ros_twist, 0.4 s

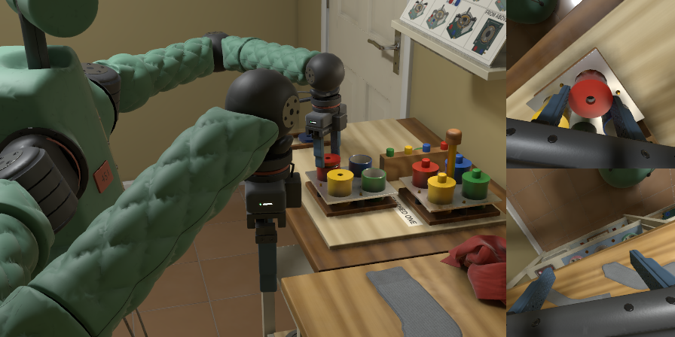R 447 -424 1124, 0 0 -100, 0 100 0, 110. L 609 288 942, 4 -3 -100, 62 79 0, 59. Base. Camera 437 -1180 1603, 0 91 -42, 100 -1 -4

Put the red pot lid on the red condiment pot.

right_twist: {linear: {x: 0.001, y: -0.001, z: -0.001}, angular: {x: 0.00, y: 0.00, z: 0.00}}
right_gripper: {position: 0.110}
left_twist: {linear: {x: 0.004, y: -0.003, z: -0.006}, angular: {x: 0.04, y: 0.08, z: 0.00}}
left_gripper: {position: 0.050}
cmd_vel: {linear: {x: 0.000, y: 0.000}, angular: {z: 0.000}}
